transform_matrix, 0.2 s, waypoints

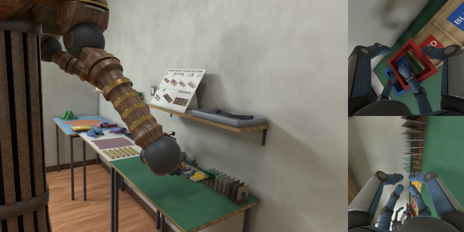R 646 -225 151, 92 -9 -37, -19 73 -65, 28, tips 0 -24 179, 24 0 179, 0 24 178, -24 0 179. L 856 218 61, 54 -7 -84, -14 -99 0, 102, tips 0 70 178, 70 0 179, 0 -52 182, 13 0 156. Base. Camera -210 -1042 627, 65 74 -17, 76 -65 5
right matrix: -0.334 -0.193 0.923 0.646 -0.675 0.732 -0.091 -0.225 -0.657 -0.654 -0.375 0.151; gripper: 0.028; thumb: 0.000 -0.024 0.179; index: 0.024 0.000 0.179; middle: 0.000 0.024 0.178; ring: -0.024 0.000 0.179
left matrix: 0.829 -0.143 0.541 0.856 -0.121 -0.990 -0.075 0.218 0.546 -0.004 -0.838 0.061; gripper: 0.102; thumb: 0.000 0.070 0.178; index: 0.070 0.000 0.179; middle: 0.000 -0.052 0.182; ring: 0.013 0.000 0.156
base: 0.000 0.000 0.000

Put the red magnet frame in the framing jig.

right middle: 0.000 0.024 0.179
left matrix: 0.833 -0.117 0.542 0.855 -0.100 -0.993 -0.060 0.198 0.545 -0.004 -0.839 0.060; gripper: 0.088; thumb: 0.000 0.063 0.178; middle: 0.000 -0.043 0.180
